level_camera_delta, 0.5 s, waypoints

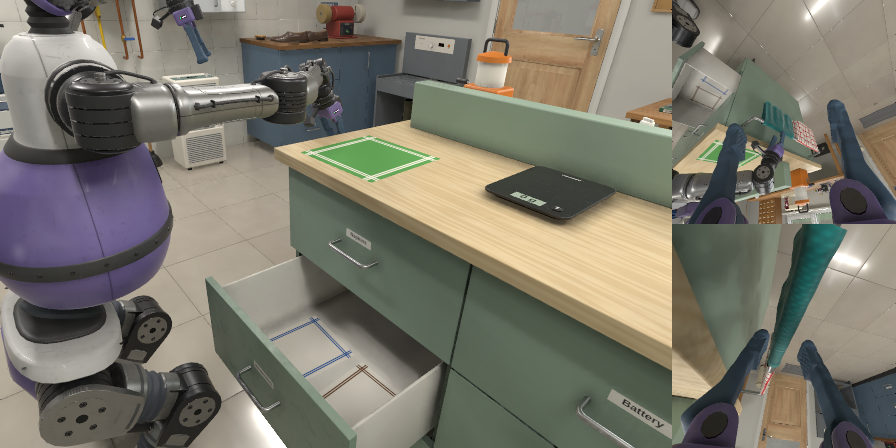R 15 381 1245, 32 91 25, -63 0 78, 38. L -365 163 1273, 34 94 6, -19 0 98, 100. Camera 1222, 1 47 88, 100 -3 0

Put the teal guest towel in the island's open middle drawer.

R506538505500500500496 L500500500500500500500
